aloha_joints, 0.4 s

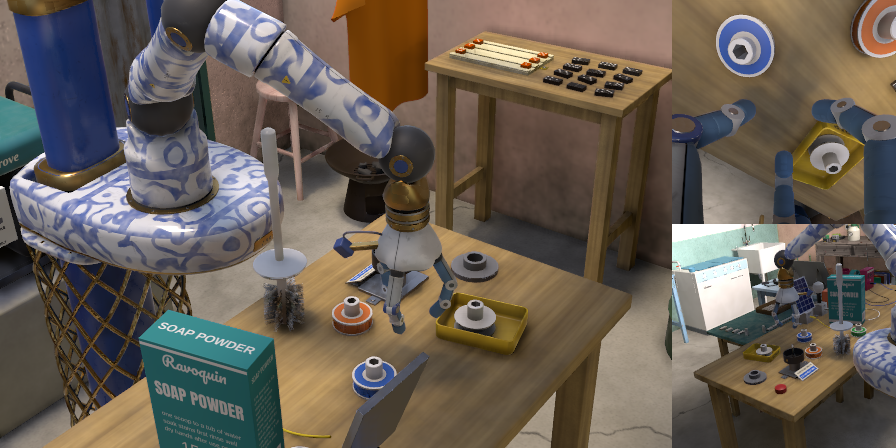R joints 33 46 40 94 -34 53 -78, 562 -45 928, 1 1 -100, -13 99 1, 56, tips 0 -36 147, 31 18 147, -31 18 147. Torso joints 574. Base. Camera 1115 -973 1715, -51 70 -51, 82 57 -5
[0.577, 0.800, 0.697, 1.638, -0.598, 0.923, -1.358, 0.39, 0.000, -0.036, 0.147, 0.031, 0.018, 0.147, -0.031, 0.018, 0.147, 0.574, 0.000, 0.000, 0.000]

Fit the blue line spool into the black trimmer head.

[0.729, 0.802, 0.704, 1.688, -0.627, 0.890, -1.464, 0.39, 0.000, -0.036, 0.147, 0.031, 0.018, 0.147, -0.032, 0.018, 0.147, 0.575, 0.000, 0.000, 0.000]
